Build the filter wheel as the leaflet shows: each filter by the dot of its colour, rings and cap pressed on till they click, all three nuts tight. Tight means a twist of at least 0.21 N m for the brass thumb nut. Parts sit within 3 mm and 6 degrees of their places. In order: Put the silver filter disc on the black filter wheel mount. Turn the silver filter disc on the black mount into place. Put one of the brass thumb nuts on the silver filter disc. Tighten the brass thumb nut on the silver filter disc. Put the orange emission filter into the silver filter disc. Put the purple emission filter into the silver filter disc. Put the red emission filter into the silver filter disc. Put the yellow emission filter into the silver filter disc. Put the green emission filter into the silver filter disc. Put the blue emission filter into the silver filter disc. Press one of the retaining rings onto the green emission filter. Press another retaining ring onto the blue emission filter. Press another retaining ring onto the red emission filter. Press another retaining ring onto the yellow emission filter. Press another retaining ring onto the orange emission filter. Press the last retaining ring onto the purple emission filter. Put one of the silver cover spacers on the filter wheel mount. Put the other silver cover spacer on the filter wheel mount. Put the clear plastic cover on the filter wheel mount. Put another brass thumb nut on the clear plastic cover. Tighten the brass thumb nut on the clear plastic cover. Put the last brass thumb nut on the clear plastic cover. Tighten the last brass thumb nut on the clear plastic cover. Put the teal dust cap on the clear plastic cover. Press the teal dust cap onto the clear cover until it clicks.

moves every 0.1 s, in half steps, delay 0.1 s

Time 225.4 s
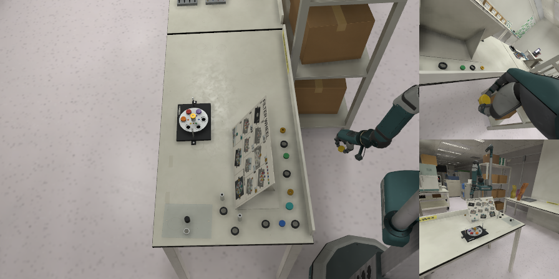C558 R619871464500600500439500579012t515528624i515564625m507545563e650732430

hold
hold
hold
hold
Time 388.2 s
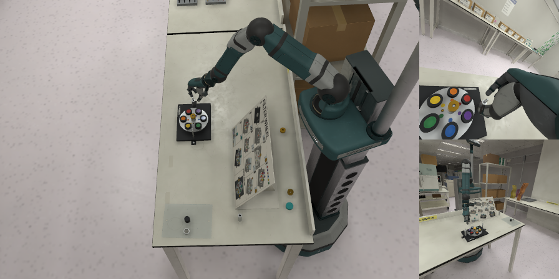C558 R463881543490599488420499560016t515525624i515568626m507544574e531754517

R542472397503480496500
R542472397501480497500
R542472397501480497500
R542472397502478499500
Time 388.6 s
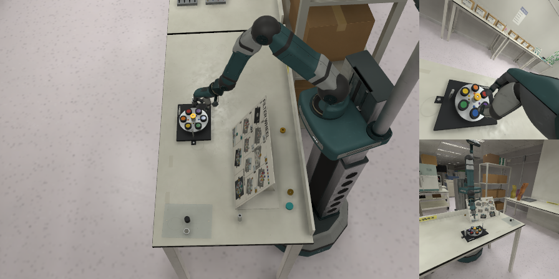C558 R472875522493599489412499548016t515525624i515568626m507544574e535743507

R542472397502476499500
R541472396501476497500t500499500
R543470395501474497500
R543470395502472499500
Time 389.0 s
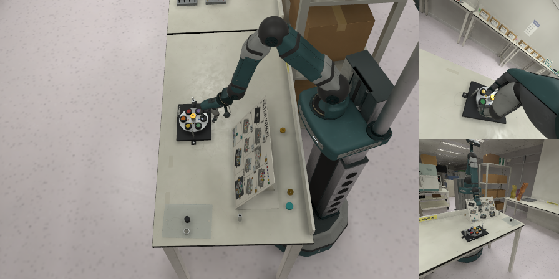C558 R482868499496599490405499530016t515525624i515568626m507544574e541733494

R543472395502472499500
R543472395502472499500i500501500
R543472395502470499500
R542472393502468499500
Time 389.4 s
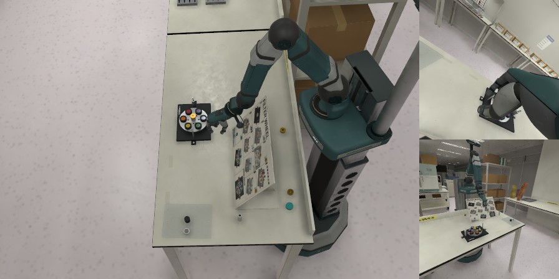C558 R489862481498600492401499513017t515525624i515569626m507544574e546727486

R542472393502468499500
R545472394502468499500
R545470394502468499500
R544470392502466499500
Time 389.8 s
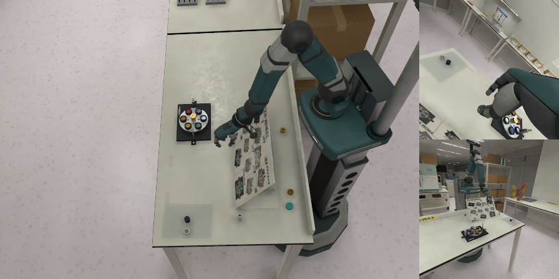C558 R498856460499600494401499490017t515525624i515569626m507544574e555722477

R546470391502466499500
R547472393502466499500t500499500
R547470393502466499500
R546470391502466499500
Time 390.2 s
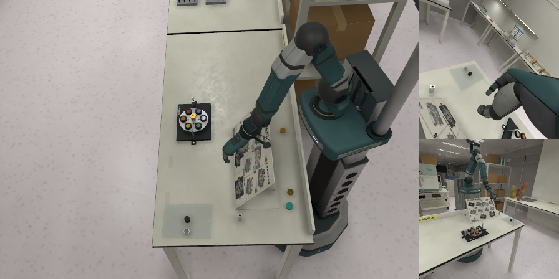C558 R507850440501600496406499466017t515524624i515569626m507544574e565718471

R546470391501466502500
R548472392501466502500i500501500
R548470392501466502500
R549470394503468501500
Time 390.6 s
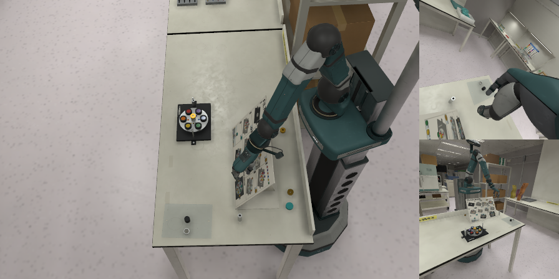C558 R515844419501600498417499444018t515524624i515570626m507544574e572716466

R548470392500470500500
R548470392500470500500
R549470394501470502500
R541476416501476502500
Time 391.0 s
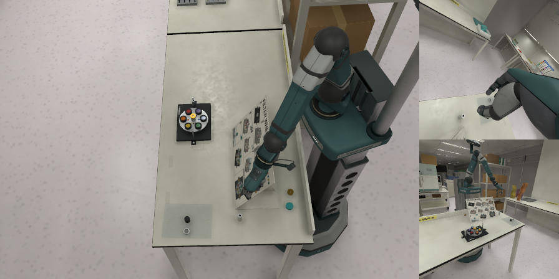C558 R524838398500600500432500427018t515524624i515570626m507544574e577716462

R524488455
R509496484
hold
hold
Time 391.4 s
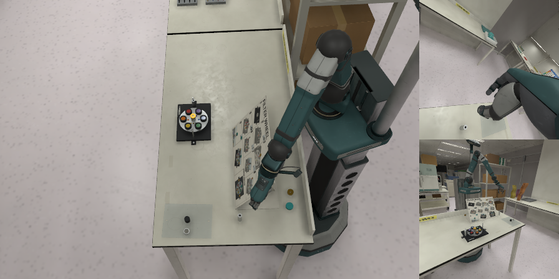C558 R527835390500600500438500422018t515524624i515570626m507544574e579716460

hold
hold
hold
R500502500
hold
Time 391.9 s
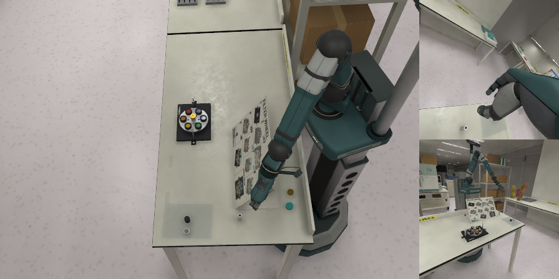C558 R528835389500600500438500422018t515524624i515570626m507544574e579716460

R502500499
hold
hold
B499500497
B497500491
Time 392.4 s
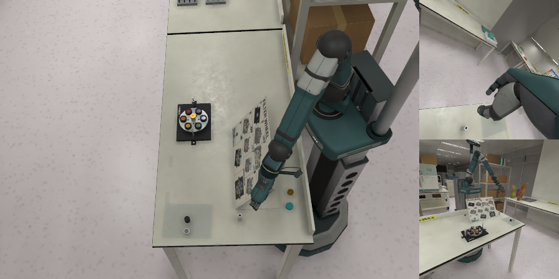C558 R528835389500600500438500422018t515524624i515570626m507544574e579716460

B495500484
R501500502500500500500 B494500478
R499500503 B492500471
B489500465
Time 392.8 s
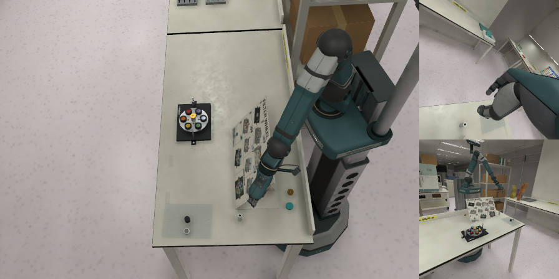C558 R526835393500600500435500424018t515524624i515570626m507544574e579716461

B487500459
B486501453
B485501447
R498500501 B483501443
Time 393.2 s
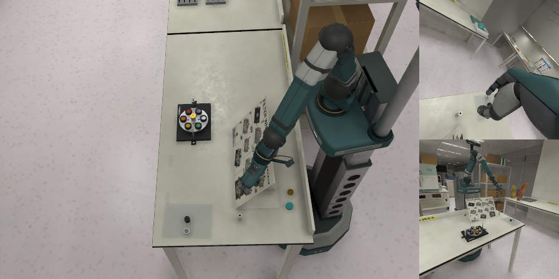C558 R519835408500600500425500434018t515524624i515570626m507544574e582716469

R498500501 B481501439
B480501434
B479501429
B477502425
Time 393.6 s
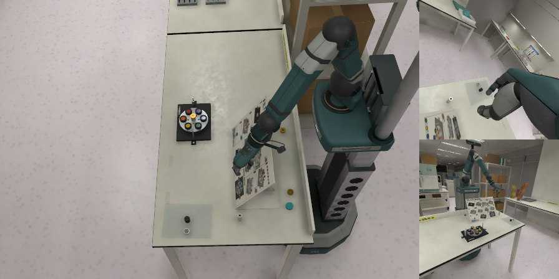C558 R514835425500600500415500447018t515524624i515570626m507544574e585716475

R498500501 B476502422
B476502420
B475502418
B474502416
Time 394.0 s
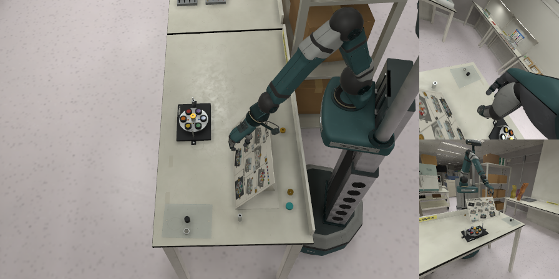C558 R512835451500600500406500467018t515524624i515570626m507544574e592716483

B474502414
B474502412
R501500502 B474502412
B473502412
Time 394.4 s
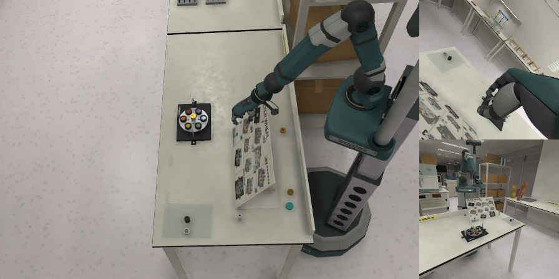C558 R517835483500600500400500495018t515524624i515570626m507544574e605716492

B473502413
B474502414
B475502415
B475502417
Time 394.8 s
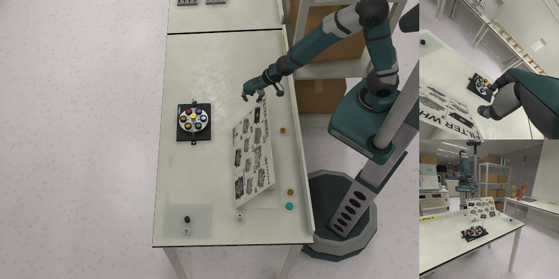C558 R528835507500600500402500517018t515524624i515570626m507544574e614716495

B475502420
B476502423
B478502425
B479502430
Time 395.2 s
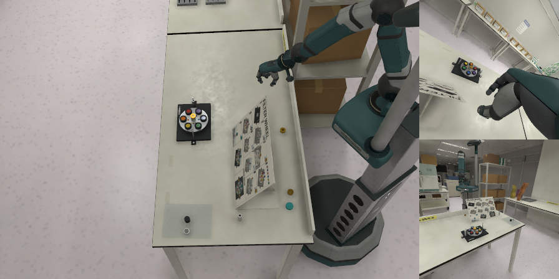C558 R545835528500600500409500540018t515524624i515570626m507544574e626716497

B480502435
B481502439
B483502444
R500500500 B484502449
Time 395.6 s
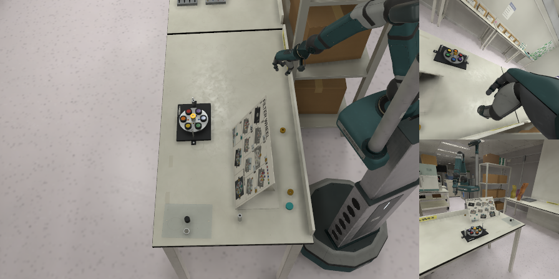C558 R562835543500600500418500558018t515524624i515570626m507544574e635716496

R498500501 B486501455
B488501460
B490501466
B492501471
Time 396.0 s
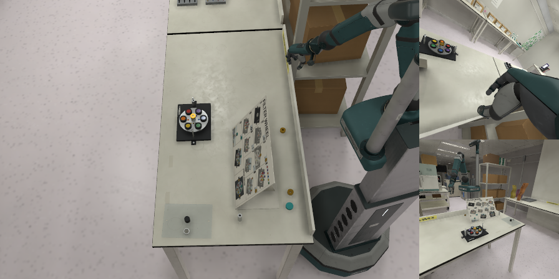C558 R576835550500600500427500568018t515524624i515570626m507544574e642716494

R500500500 B494501478
B495501484
B497501491
B497501497
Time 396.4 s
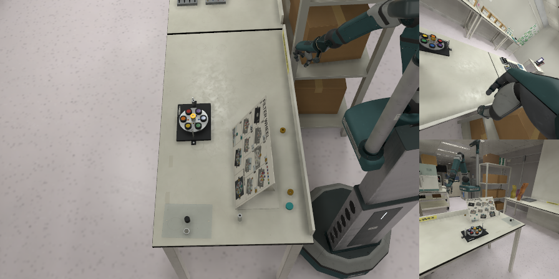C558 R583835554500600500432500573018t515524624i515570626m507544574e645716493

R500500500 B491501502
B480501508
B467500517
B455500525
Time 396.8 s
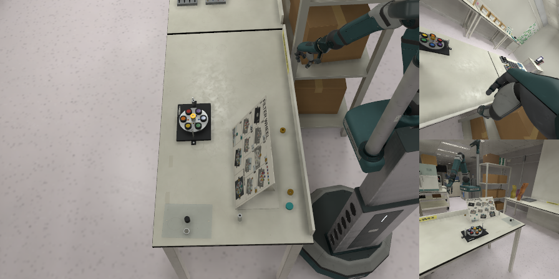C558 R584836551500600500432500574018t515524624i515570626m507544574e646716489

R501498493 B446499528
B439498531
B435498533
B433498532
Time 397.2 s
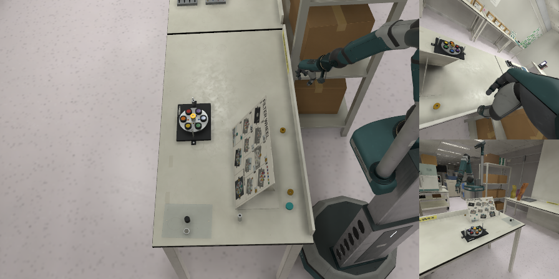C558 R582836519500600500427500568018t515524624i515570626m507544574e649716459

B434497532
B437497530
B443498525
R499500503 B451498521
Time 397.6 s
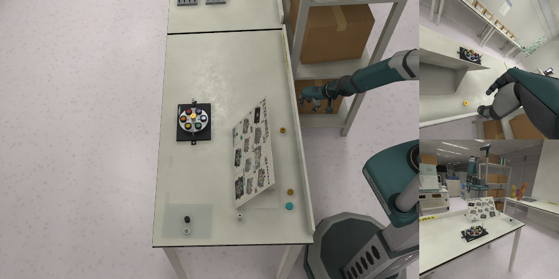C558 R583835485500600500422500562018t515524624i515570626m507544574e654716431

B461498517
R498500505 B473498511
R498502505 B486499504
hold
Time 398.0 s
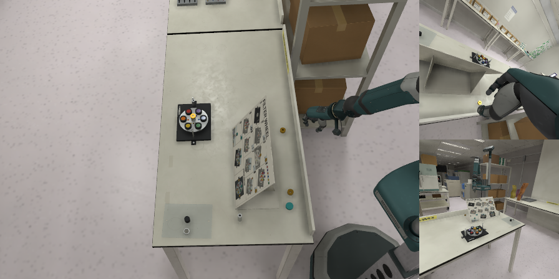C558 R584835467500600500419499559018t515524624i515570626m507544574e656716420

hold
hold
hold
hold
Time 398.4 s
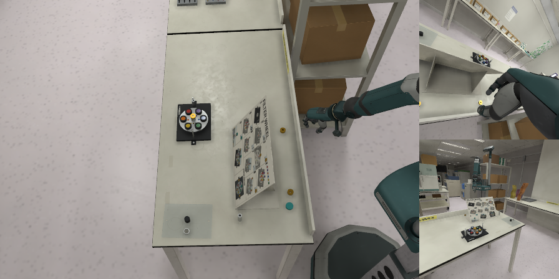C558 R584836467500600500419500559018t515524624i515570626m507544574e656716419

hold
R495500498500498500500 B500500500
R468496474504488503500
R437494448507476505500
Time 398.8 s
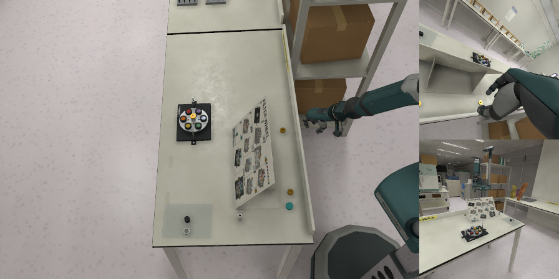C558 R584835467500600500419500558018t515524624i515570626m507544574e656716419

R418496433509468504500
R409500429509464500500
R406502428509464495500
R405500426508464493500
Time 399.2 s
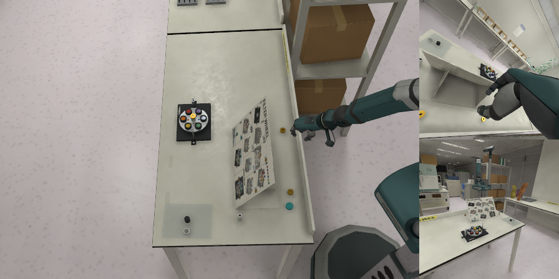C558 R566835454498600507407496537018t515524624i515570626m507544574e647719416

R406500424509464495500
R406504424509466495500
R407510425508468498500
R408516427509470500500
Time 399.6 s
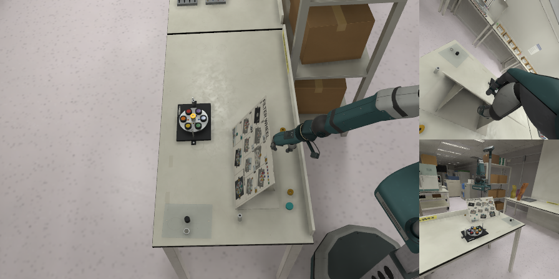C558 R549835442500599513401498515018t515524624i515570626m507544574e639723414

R413530429508474502500
R419548430509474504500
R431564431510474506500
R442576431512472505500
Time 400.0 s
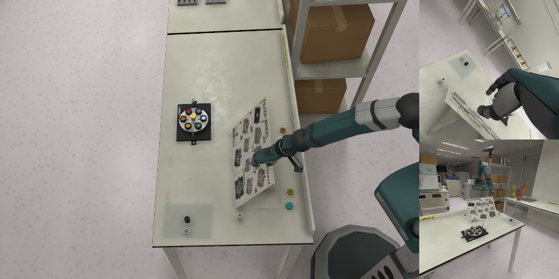C558 R528843427497598520400498492018t515524624i515570626m507544574e623735410

R452582433514470504500
R459586433515470503500
R463590436515470503500
R464594438515472506500
